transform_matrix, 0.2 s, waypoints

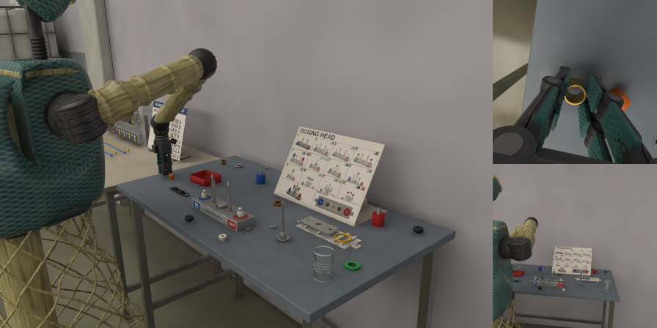R 592 248 36, 0 -1 -100, -8 -100 1, 22. Base. Camera -377 -1515 668, 61 73 -30, 76 -65 -4
matrix: 0.997 -0.076 0.003 0.592 -0.076 -0.997 -0.006 0.248 0.004 0.005 -1.000 0.036; gripper: 0.022
base: 0.000 0.000 0.000

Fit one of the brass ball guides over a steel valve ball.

matrix: 0.997 -0.076 0.004 0.590 -0.076 -0.997 -0.006 0.242 0.004 0.006 -1.000 0.062; gripper: 0.019
